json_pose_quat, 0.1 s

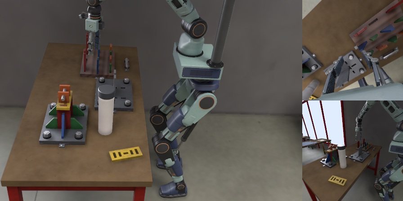R 546 -52 944, 0 0 -100, -34 -94 0, 71. Base. Camera 456 1716 1839, -12 -82 -56, -99 8 10
{"arm": {"position": [0.546, -0.052, 0.944], "rotation": [0.000, 0.985, -0.171, 0.002], "gripper": 0.071}, "base": [0.000, 0.000, 0.000]}

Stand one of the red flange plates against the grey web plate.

{"arm": {"position": [0.573, -0.087, 0.944], "rotation": [0.000, 0.999, -0.041, 0.002]}}
